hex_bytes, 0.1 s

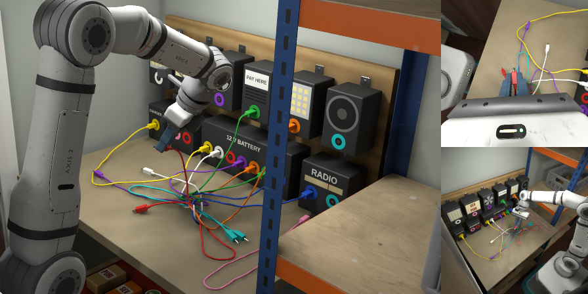R -109 508 1177, -47 87 18, 37 1 93, 11. Camera 667, 2 40 92, 100 -4 0

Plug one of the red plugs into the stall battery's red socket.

84485E7A17948288D8FF0
